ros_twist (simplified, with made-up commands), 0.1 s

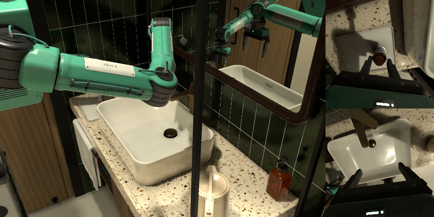R 607 45 1179, 0 0 -100, 0 -100 0, 110. L 412 465 913, 0 1 -100, -31 -95 -1, 44. Base. Camera 138 -1040 1746, 33 78 -52, 91 -41 -3

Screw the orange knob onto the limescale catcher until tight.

right_twist: {linear: {x: 0.000, y: 0.000, z: 0.000}, angular: {x: 0.00, y: 0.00, z: 0.00}}
right_gripper: {position: 0.110}
left_twist: {linear: {x: -0.005, y: -0.004, z: 0.004}, angular: {x: -0.02, y: 0.02, z: 2.07}}
left_gripper: {position: 0.044}
cmd_vel: {linear: {x: 0.000, y: 0.000}, angular: {z: 0.00}}
